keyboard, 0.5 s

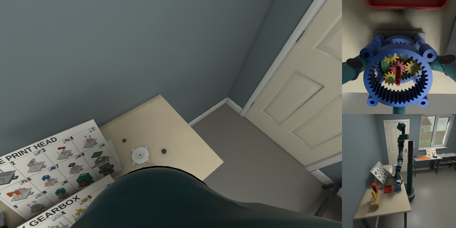R -576 690 -260, -1 100 0, 99 1 13, 82, tips 0 -52 152, 43 25 152, -40 23 152. Base. Camera 785, 0 82 57, 100 0 0

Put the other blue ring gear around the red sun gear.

> f14 x15 index 0 -1 0
